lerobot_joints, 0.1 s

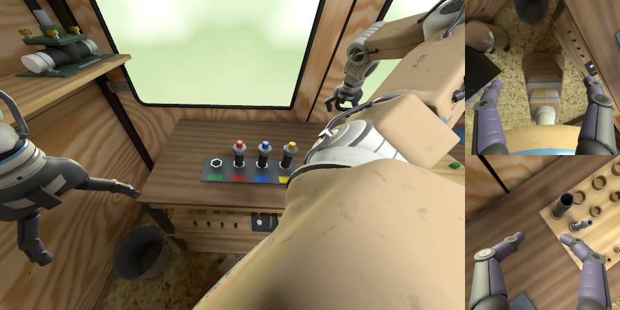R joints 31 124 -64 80 -53 8 -111, 85 -838 191, -3 -47 -88, -100 5 0, 56, tips 0 -37 146, 0 36 147. L joints 134 -11 -107 81 -71 45 -86, 347 -2 253, 0 0 -100, 0 -100 0, 126, tips 0 75 146, 0 -74 147. Torso joints 431. Base. Head -52 45. Camera 76 -68 542, 43 -55 -71, -79 -62 0
{"right_j1.pos": 31.2, "right_j2.pos": 123.9, "right_j3.pos": -64.4, "right_j4.pos": 79.9, "right_j5.pos": -53.0, "right_j6.pos": 7.9, "right_j7.pos": -110.9, "right_grip.pos": 44, "right_thumb_x.pos": 0.0, "right_thumb_y.pos": -36.5, "right_thumb_z.pos": 146.0, "right_index_x.pos": 0.0, "right_index_y.pos": 35.9, "right_index_z.pos": 146.7, "left_j1.pos": 134.4, "left_j2.pos": -11.3, "left_j3.pos": -106.8, "left_j4.pos": 81.0, "left_j5.pos": -70.7, "left_j6.pos": 44.5, "left_j7.pos": -86.1, "left_grip.pos": 100, "left_thumb_x.pos": 0.0, "left_thumb_y.pos": 74.6, "left_thumb_z.pos": 146.0, "left_index_x.pos": 0.0, "left_index_y.pos": -74.0, "left_index_z.pos": 146.6, "t1.pos": 431.1, "forward.pos": 0.0, "left.pos": 0.0, "turn_left.pos": 0.0, "pan.pos": -52.0, "tilt.pos": 45.0}

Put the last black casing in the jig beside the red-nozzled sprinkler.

{"right_j1.pos": 28.7, "right_j2.pos": 119.3, "right_j3.pos": -67.4, "right_j4.pos": 67.3, "right_j5.pos": -49.5, "right_j6.pos": 8.8, "right_j7.pos": -112.9, "right_grip.pos": 44, "right_thumb_x.pos": 0.0, "right_thumb_y.pos": -36.9, "right_thumb_z.pos": 146.0, "right_index_x.pos": 0.0, "right_index_y.pos": 36.0, "right_index_z.pos": 146.6, "left_j1.pos": 134.5, "left_j2.pos": -11.4, "left_j3.pos": -106.8, "left_j4.pos": 80.9, "left_j5.pos": -70.7, "left_j6.pos": 44.6, "left_j7.pos": -86.2, "left_grip.pos": 100, "left_thumb_x.pos": 0.0, "left_thumb_y.pos": 74.6, "left_thumb_z.pos": 146.0, "left_index_x.pos": 0.0, "left_index_y.pos": -74.0, "left_index_z.pos": 146.6, "t1.pos": 431.1, "forward.pos": 0.0, "left.pos": 0.0, "turn_left.pos": 0.0, "pan.pos": -51.9, "tilt.pos": 45.0}
